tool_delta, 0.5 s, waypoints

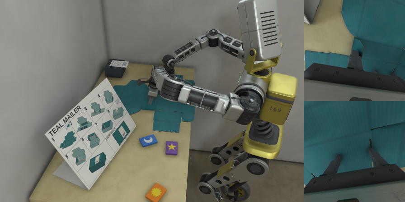R 96 945 1306, -1 100 0, 13 0 99, 84. L -9 900 1146, -20 98 10, 13 -8 99, 0. Base. Camera 960, 0 62 79, 100 0 0

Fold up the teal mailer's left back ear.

R500500517500499500501 L493530545485500497500 B500500500
